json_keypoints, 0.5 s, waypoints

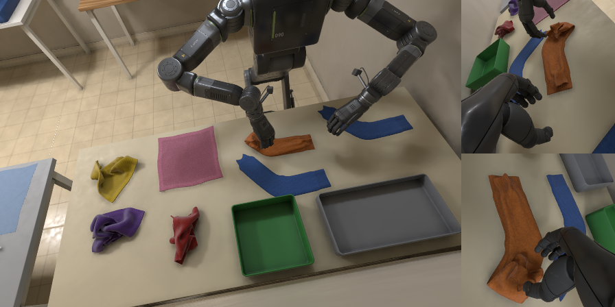R 380 -177 73, -23 -17 -96, 77 57 -28, 53, tips 15 12 124, 21 81 125, 4 81 125, -13 82 122, -28 84 109. L 419 130 111, 0 0 -100, -27 96 0, 50, tips 15 -14 124, 21 -79 125, 4 -79 125, -12 -79 122, -27 -81 110. Base. Camera 920 -311 910, -50 -1 -87, 15 98 -10
{"right": {"points": [406.7, -157.2, 188.0, 351.5, -198.5, 83.2, 408.0, -156.3, 62.5], "thumb": [14.9, 12.5, 124.3], "index": [20.8, 80.8, 125.5], "middle": [3.6, 81.1, 125.3], "ring": [-12.9, 82.0, 121.9], "little": [-27.6, 83.9, 109.3]}, "left": {"points": [418.9, 130.5, 231.4, 409.2, 163.8, 111.3, 427.9, 96.5, 111.5], "thumb": [15.3, -14.1, 124.1], "index": [21.0, -78.6, 125.1], "middle": [4.3, -79.3, 125.0], "ring": [-12.4, -79.4, 121.6], "little": [-27.4, -81.1, 109.6]}, "base": [0.0, 0.0, 0.000]}

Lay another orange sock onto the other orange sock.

{"right": {"points": [341.0, -206.4, 212.4, 310.1, -229.5, 92.4, 372.1, -183.3, 92.5], "thumb": [15.0, 11.0, 124.3], "index": [20.7, 82.2, 125.4], "middle": [3.7, 82.5, 125.3], "ring": [-12.9, 82.9, 121.9], "little": [-27.5, 85.0, 109.3]}, "left": {"points": [418.0, 129.9, 231.9, 408.3, 163.3, 111.8, 427.1, 95.8, 112.0], "thumb": [15.5, -13.9, 124.1], "index": [21.0, -78.8, 125.1], "middle": [4.4, -79.4, 125.0], "ring": [-12.4, -79.3, 121.6], "little": [-27.3, -80.7, 109.5]}, "base": [0.0, -0.1, 0.000]}
